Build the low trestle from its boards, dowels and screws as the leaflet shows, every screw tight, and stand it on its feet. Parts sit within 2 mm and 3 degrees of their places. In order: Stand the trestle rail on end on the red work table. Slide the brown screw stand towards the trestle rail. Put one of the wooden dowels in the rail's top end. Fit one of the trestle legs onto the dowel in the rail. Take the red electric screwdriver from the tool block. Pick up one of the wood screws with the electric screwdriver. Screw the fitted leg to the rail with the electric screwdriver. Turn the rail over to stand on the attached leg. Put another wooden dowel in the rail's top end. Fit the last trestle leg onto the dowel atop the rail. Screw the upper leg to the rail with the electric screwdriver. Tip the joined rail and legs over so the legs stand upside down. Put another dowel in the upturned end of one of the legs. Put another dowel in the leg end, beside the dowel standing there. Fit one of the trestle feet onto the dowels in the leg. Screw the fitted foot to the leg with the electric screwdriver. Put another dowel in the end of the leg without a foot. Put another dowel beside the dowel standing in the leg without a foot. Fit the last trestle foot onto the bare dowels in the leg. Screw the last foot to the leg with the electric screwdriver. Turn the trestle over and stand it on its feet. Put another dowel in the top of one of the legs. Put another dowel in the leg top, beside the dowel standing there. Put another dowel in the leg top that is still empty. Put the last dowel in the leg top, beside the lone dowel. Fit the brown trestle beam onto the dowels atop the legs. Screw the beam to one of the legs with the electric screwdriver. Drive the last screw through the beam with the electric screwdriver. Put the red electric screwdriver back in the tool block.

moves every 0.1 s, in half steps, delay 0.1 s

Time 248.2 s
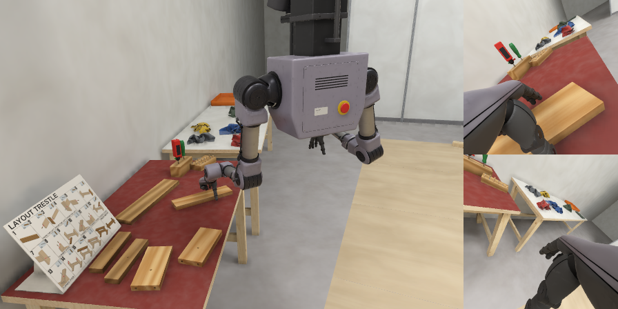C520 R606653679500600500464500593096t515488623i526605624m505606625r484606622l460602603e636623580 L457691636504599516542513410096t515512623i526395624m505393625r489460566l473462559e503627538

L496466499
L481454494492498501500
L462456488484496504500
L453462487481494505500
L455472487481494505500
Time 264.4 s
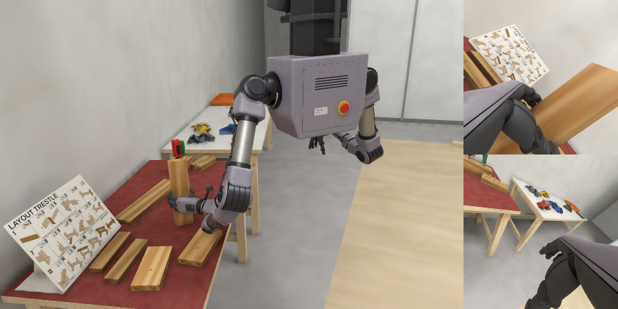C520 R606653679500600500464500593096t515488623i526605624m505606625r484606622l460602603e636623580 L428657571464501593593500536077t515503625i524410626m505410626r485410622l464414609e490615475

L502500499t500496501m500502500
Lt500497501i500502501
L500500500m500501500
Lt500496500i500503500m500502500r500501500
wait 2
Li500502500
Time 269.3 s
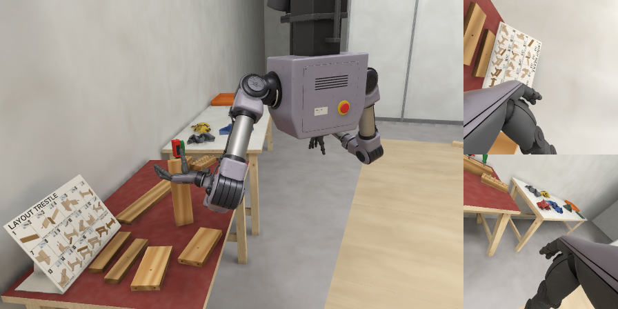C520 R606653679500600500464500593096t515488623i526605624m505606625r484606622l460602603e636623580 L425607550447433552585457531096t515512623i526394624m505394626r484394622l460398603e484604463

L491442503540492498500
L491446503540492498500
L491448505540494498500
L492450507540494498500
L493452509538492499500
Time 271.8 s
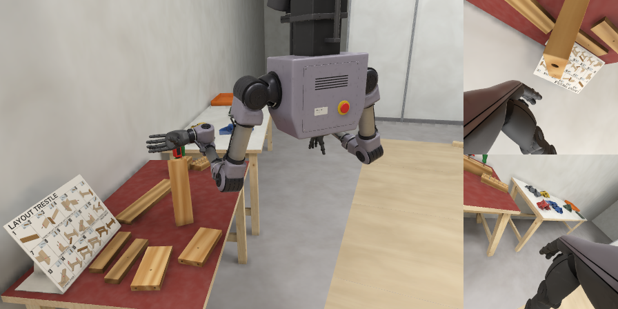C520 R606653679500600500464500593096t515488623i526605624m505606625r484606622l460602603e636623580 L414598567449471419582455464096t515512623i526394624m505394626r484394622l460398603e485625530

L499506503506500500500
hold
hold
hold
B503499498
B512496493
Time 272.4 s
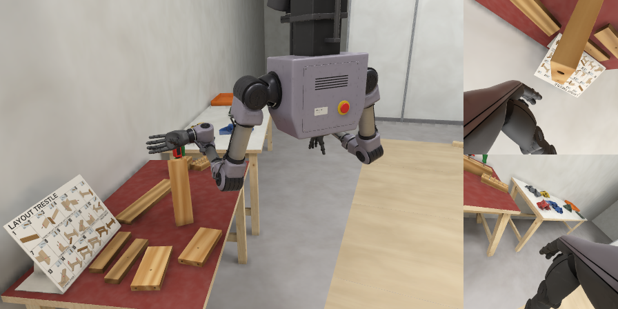C520 R606653679500600500464500593096t515488623i526605624m505606625r484606622l460602603e636623580 L414599567449475418582457463096t515512623i526394624m505394626r484394622l460398603e485625531

B526491485
B539487477
B550483470
B557480467
B560479465
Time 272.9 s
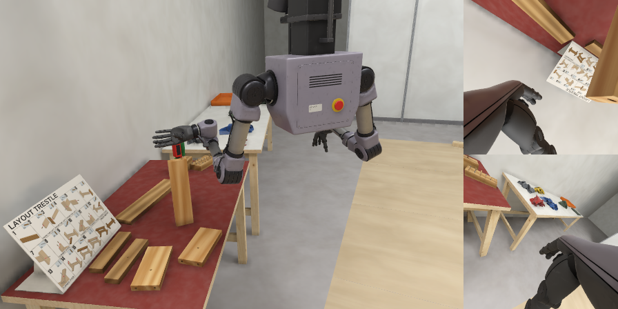C520 R614653691500600500470500595096t515488623i526605624m505606625r484606622l460602603e639623591 L416599591444475421579456458096t515512623i526394624m505394626r484394622l460398603e485625551

B560479465
B557480466
L500500500 B549483470
B538487477
B526491485
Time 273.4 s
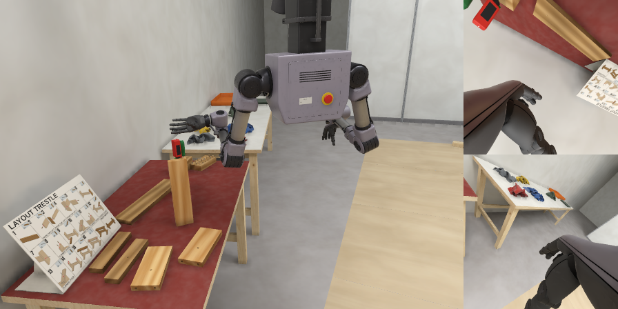C520 R634653716500600501482499598096t515488623i526605624m505606625r484606622l460602603e646623613 L425599641435475428574457448096t515512623i526394624m505394626r484394622l460398603e488625592

B513496493
B508499495
B515499491
B530497483
B545494475
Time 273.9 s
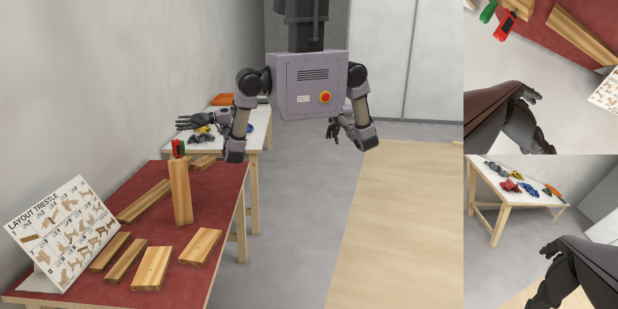C520 R640654721500600500486500599096t515488623i526605624m505606625r484606622l460602603e648623619 L428600655432474431572456446096t515512623i526394624m505394626r484394622l460398603e490625605

B556493469
B563492465
B563492465
B562492465
B555494469
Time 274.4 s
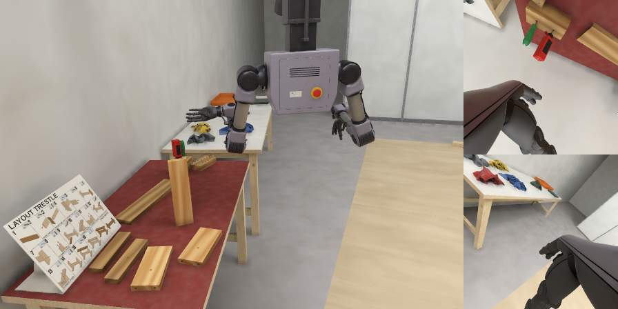C520 R655654742500600500497500600096t515488623i526605624m505606625r484606622l460602603e651623638 L437599698425475439565456438096t515512623i526394624m505394626r484394622l460398603e493625642

B547495473
B534496480
B520498489
hold
hold
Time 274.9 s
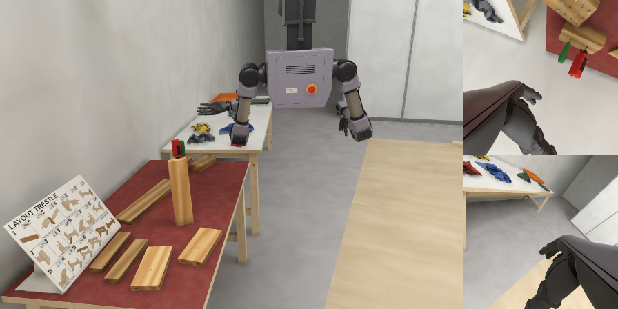C520 R668653756500600500505500600096t515488623i526605624m505606625r484606622l460602603e655623653 L447599732420475445560457433096t515512623i526394624m505394626r484394622l460398603e497625670

hold
hold
hold
hold
hold
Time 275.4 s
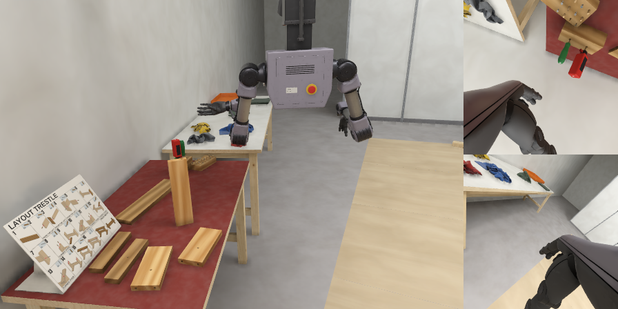C520 R667653756500600500505500600096t515488623i526605624m505606625r484606622l460602603e655623653 L446599731420475445560456433096t515512623i526394624m505394626r484394622l460398603e497625669

L499510503507498495500
L498524505514496493500
L495538510521494488500
L495546510529494485500
L493550511533492484500
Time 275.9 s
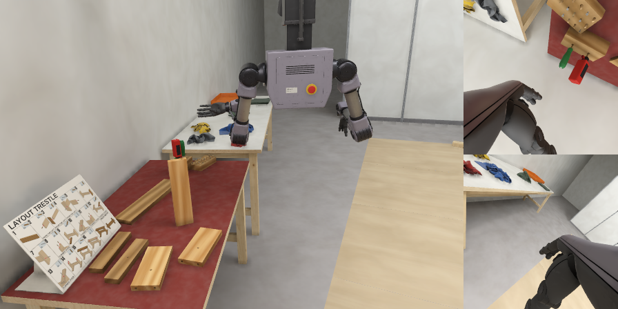C520 R667653756500600500505500600096t515488623i526605624m505606625r484606622l460602603e655623653 L446604732421484441559460430096t515512623i526394624m505394626r484394622l460398603e497625671

L494552513532492482500
L493554515534492481500
L495552515534492481500
L494552513534492481500
L494552513532492482500
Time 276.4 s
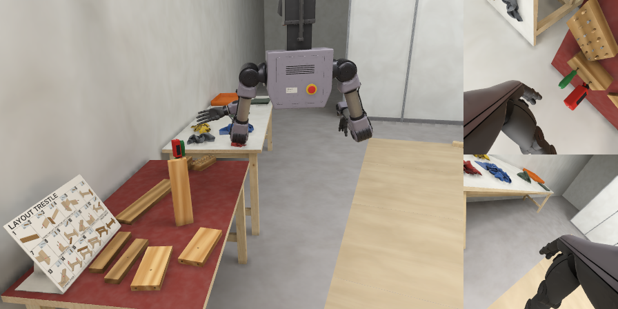C520 R667653756500600500505500600096t515488623i526605624m505606625r484606622l460602603e655623653 L444619735425514435560472425096t515512623i526394624m505394626r484394622l460398603e497624673

L493550515532490482500
L493550517532490482500
L494550519533490480500
L494552519533490480500
L495548521532490482500
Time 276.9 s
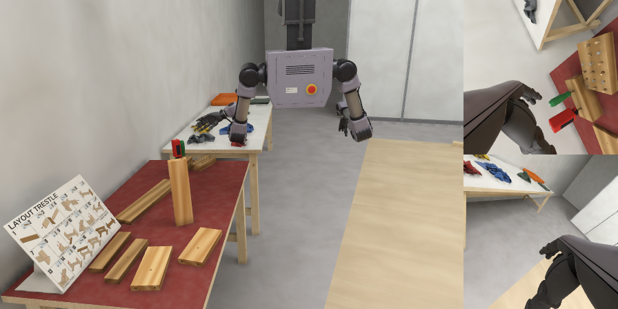C520 R667653756500600500505500600096t515488623i526605624m505606625r484606622l460602603e655623653 L443633739436544437563484424096t515512623i526394624m505394626r484394622l460398603e495623674

L495548521532488482500
L495546521531488480500
L495548521531488480500
L495548523531490480500
L495548521531488480500
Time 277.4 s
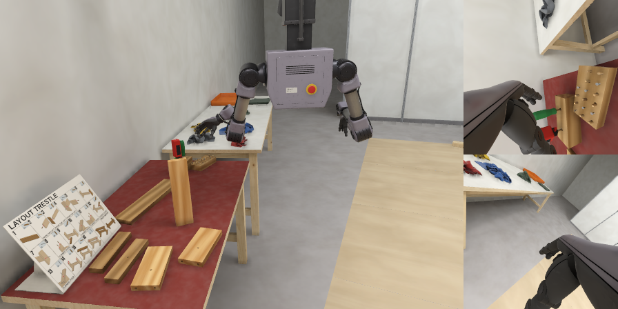C520 R667653756500600500505500600096t515488623i526605624m505606625r484606622l460602603e655623653 L443647745452570447569493428096t515512623i526394624m505394626r484394622l460398603e491622674

L493544522529488481500
L493546522531488480500
L495546523531488480500
L497544520531488480500
L495544521531488480500
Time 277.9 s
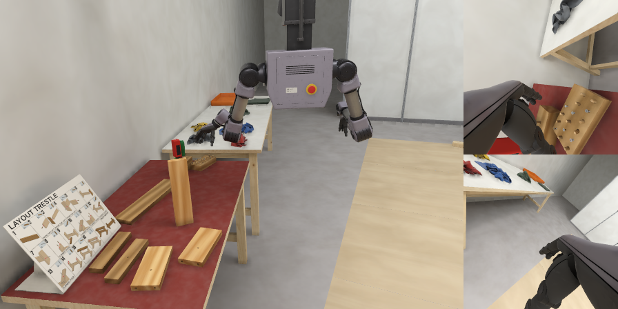C520 R667653756500600500505500600096t515488623i526605624m505606625r484606622l460602603e655623653 L442660752471589464576499435096t515512623i526394624m505394626r484394622l460398603e487622672

L495546521530488478500
L494544519529488479500
L496542518529488481500
L495538517527488482500
L497532514524490485500
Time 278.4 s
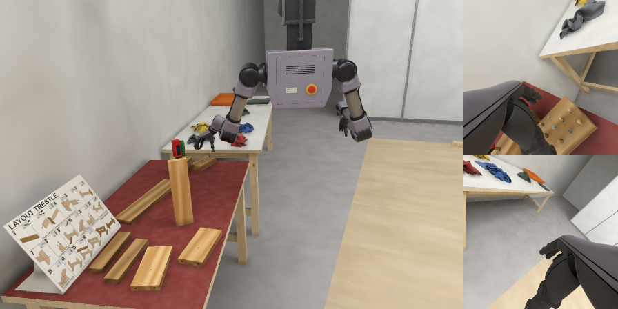C520 R667653756500600500505500600096t515488623i526605624m505606625r484606622l460602603e655623653 L441672758491599487583500444096t515512623i526394624m505394626r484394622l460398603e483621670

L497520510516494490500
L499514504511496494500
L499508503
hold
hold
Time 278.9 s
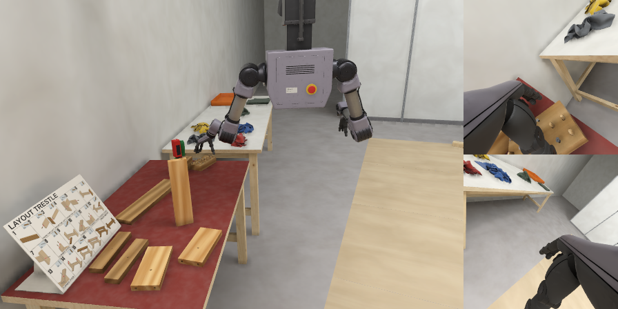C520 R667653756500600500505500600096t515488623i526605624m505606625r484606622l460602603e655623653 L441678760500600500586500449096t515512623i526394624m505394626r484394622l460398603e481621668

hold
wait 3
L502512499
L502524499499500498500
L501540497
L502546499
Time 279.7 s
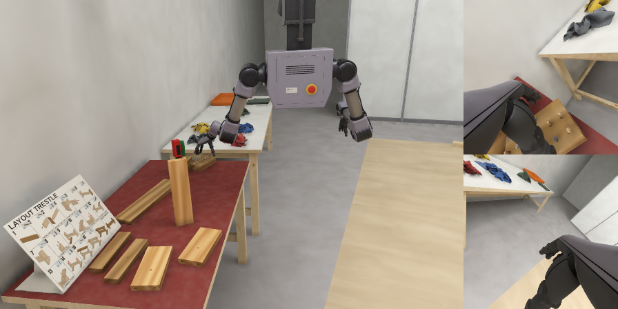C520 R667653756500600500505500600096t515488623i526605624m505606625r484606622l460602603e655623653 L441681760500600500586500449096t515512623i526394624m505394626r484394622l460398603e482621669

L501548497
L500538500
L500526500
L500516500
hold
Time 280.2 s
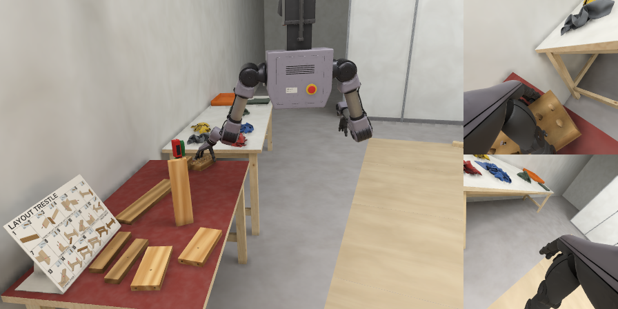C520 R667653756500600500505500600096t515488623i526605624m505606625r484606622l460602603e655623653 L441690760500600500586500449096t515512623i526394624m505394626r484394622l460398603e485621671

hold
hold
Lt500497501m500503499r500504500l501503501
L500502500t500495501m500505499r500505500l501504502
Lt500496501
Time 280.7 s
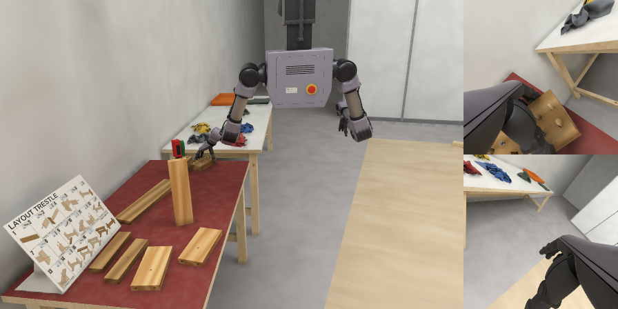C520 R667653756500600500505500600096t515488623i526605624m505606625r484606622l460602603e655623653 L441691760500600500586500449096t515511623i526393624m505396625r484396622l461400604e485621672

Lt500496500m500505500r500504500
Lt500494500m500506500r500504500
Lt500494500m500506500r500504500
Lt500494500m500500501r500504500l499497498
Lt500491502i500505502m500503501r500501500
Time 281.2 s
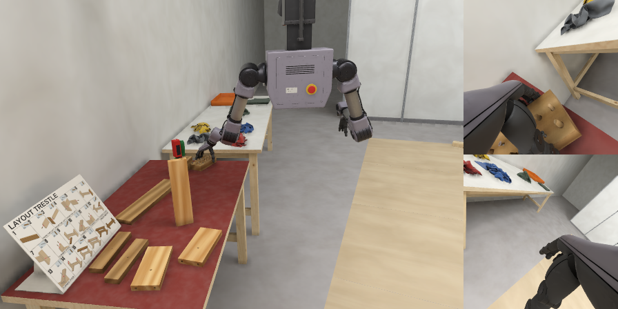C520 R667653756500600500505500600096t515488623i526605624m505606625r484606622l460602603e655623653 L441691760500600500586500449091t515504624i526394624m505401625r485401622l461401605e485621672

Lt500483502i499510503m500506501r500502500l499498499
Lt500475501i499513504m500509500r500504501l501506503
Lt501475501l500500501
Lm500509500
Lm500508500l501503502
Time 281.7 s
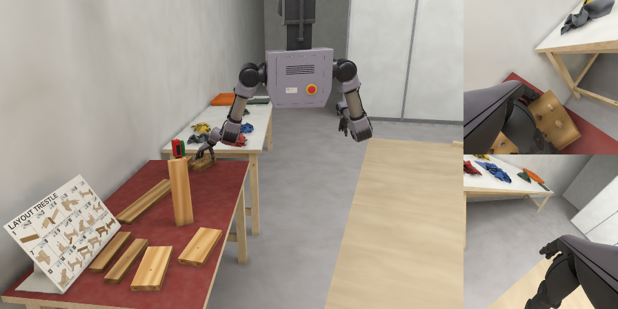C520 R667653756500600500505500600096t515488623i526605624m505606625r484606622l460602603e655623653 L441691760500600500586500449089t515502625i526396625m505402625r485402622l461401605e485621672

Ll500499500
hold
Ll500501500
hold
L501502497
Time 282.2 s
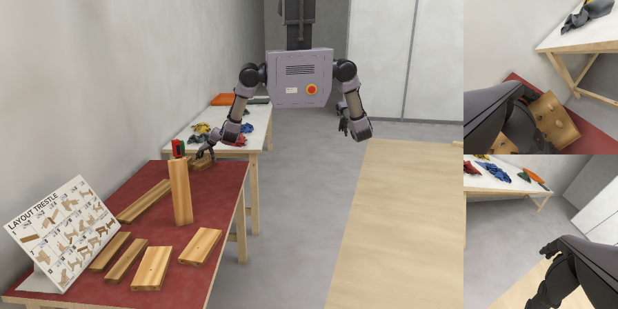C520 R667653756500600500505500600096t515488623i526605624m505606625r484606622l460602603e655623653 L441691760500600500586500449088t515503625i526396625m505402625r485402622l461403606e485621672

Ll500501501
hold
hold
L505502492i500511503l499499500
L510502488500502500500
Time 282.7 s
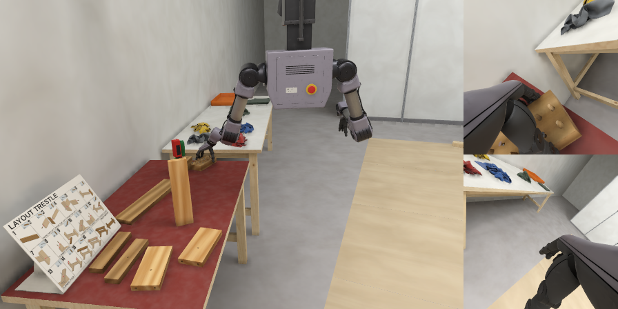C520 R667653756500600500505500600096t515488623i526605624m505606625r484606622l460602603e655623653 L441691760500600500586500449088t515502625i526396625m505402625r485402622l462404606e485621672

L518502479500506500500
L526502472500508500500t502475501i500510503l500502501
L532502465500508500500
L533502461500510500500
L534502458500512500500
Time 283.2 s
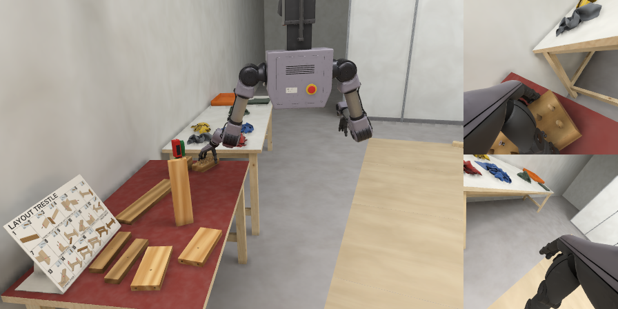C520 R667653756500600500505500600096t515488623i526605624m505606625r484606622l460602603e655623653 L447691754500600500583500444088t515502625i526396625m505402625r485402622l462404607e486623663

L531502457499512498500
L531502455499512498500
L530502453500514500500
L528502454500514500500
L528502454499514498500i500510503r500503500l499501500
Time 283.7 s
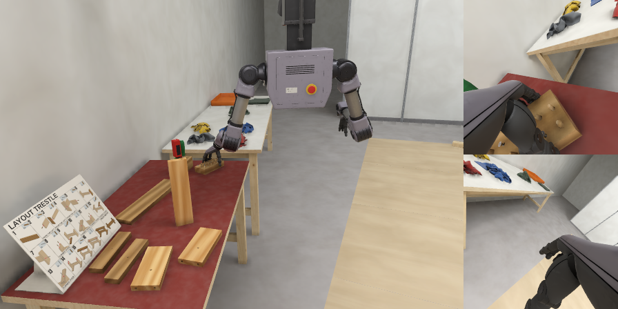C520 R667653756500600500505500600096t515488623i526605624m505606625r484606622l460602603e655623653 L455691743500600500576500435088t515502625i526396625m505402625r485402622l462405607e487625649

L528502454499514498500
L528502454500514500500
L524502460500512500500i500510503r500504501l499499500
L520502467499508498500
L513502478499506498500
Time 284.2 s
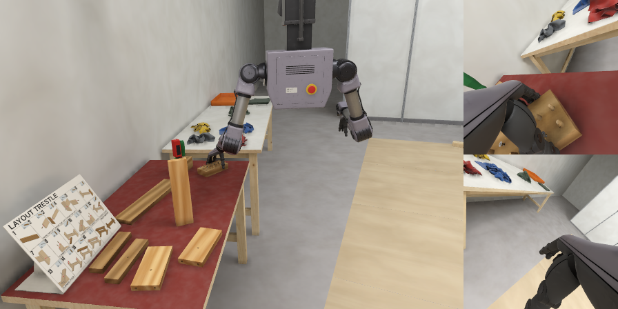C520 R667653756500600500505500600096t515488623i526605624m505606625r484606622l460602603e655623653 L461691732500600500568500426088t516502625i526396625m505402625r485402622l462404607e487624635

L508502487i500510503r500503500l499500500
L504502492i500510503r500503500l498499499
Li500510503r500503500l498499500
L501502497500500500500i500510503r500504501l500502501
hold
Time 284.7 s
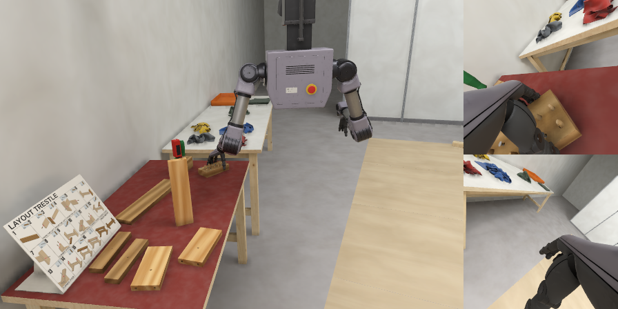C520 R667653756500600500505500600096t515488623i526605624m505606625r484606622l460602603e655623653 L463691729500600500566500425088t516502625i526396625m505402625r485402622l461403606e487623631

Li500510503l499500500
Lt501481501i500508502m500506500r500503500l499500500
Lt500494501i500502501m500502500r500501500
Lt500501500i500499500m500499500r500499500
Li500499500l500499500
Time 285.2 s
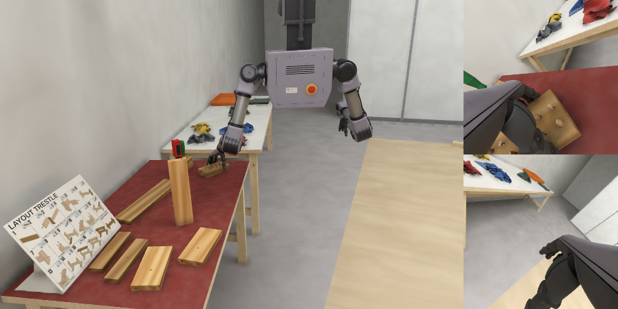C520 R667653756500600500505500600096t515488623i526605624m505606625r484606622l460602603e655623653 L463691729500600500566500425089t516503625i526396625m505401625r485401622l461403606e487623631

Lt500501500i500499500r500499500
Lm500499500r500499500l500499499
Lt500502500m500497500r500497500l499497499
Lt500507499m500494500r500495500l499494497
Lt500507498l499493496
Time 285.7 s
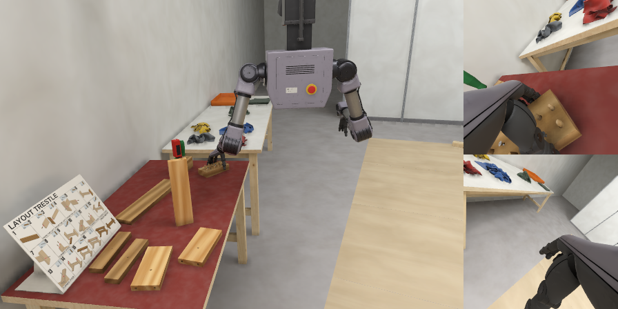C520 R667653756500600500505500600096t515488623i526605624m505606625r484606622l460602603e655623653 L463691729500600500566500425095t515506624i526394624m505398625r484398622l461402605e487623631

Lt500504499i500501500l499497498
Lr500499500
hold
hold
Ll499497499
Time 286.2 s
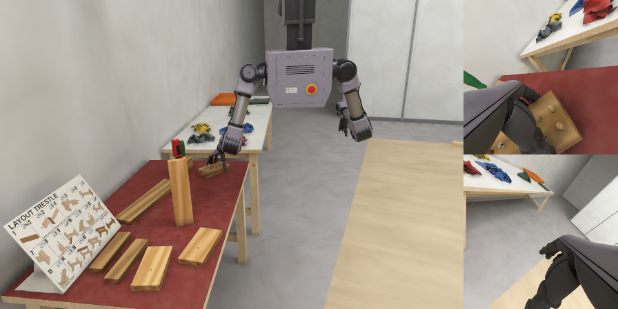C520 R667653756500600500505500600096t515488623i526605624m505606625r484606622l460602603e655623653 L463691729500600500566500425096t515512623i526397625m505394625r484394622l461401605e487623631

Li500497499
Li500496499
hold
hold
hold
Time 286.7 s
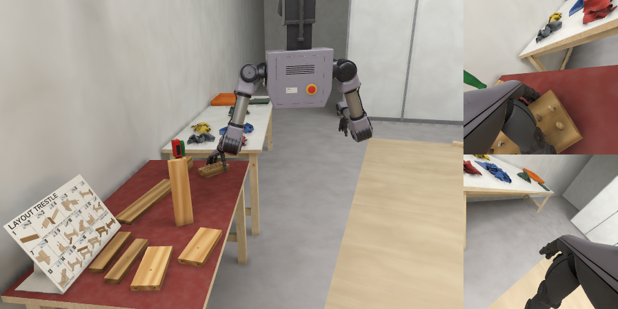C520 R667653756500600500505500600096t515488623i526605624m505606625r484606622l460602603e655623653 L463691729500600500566500425096t515512623i526394624m505394625r484394622l460398603e487623631

Li500501500
hold
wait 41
L500478500
L500456500
L500438500
